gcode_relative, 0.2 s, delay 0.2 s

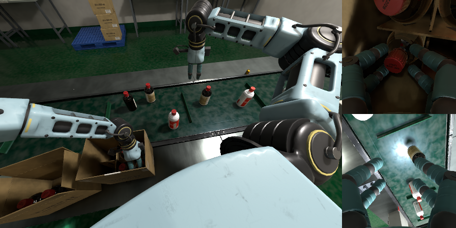R 470 -371 1141, 7 -18 -98, 78 -60 17, 44, tips 19 -30 131, 19 30 131, -19 30 131, -19 -30 131. L 280 32 923, -34 2 -94, 88 -34 -33, 29, tips 18 22 131, 19 -23 131, -19 -23 131, -19 22 131. Base. Head -30 56. Camera 116 -38 1483, 48 -28 -83, -50 -87 0

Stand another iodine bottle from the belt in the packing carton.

T2 G91 G1 X1.7 Y-0.7 Z7.5 A0.0 B0.0 C0.0 S29.0
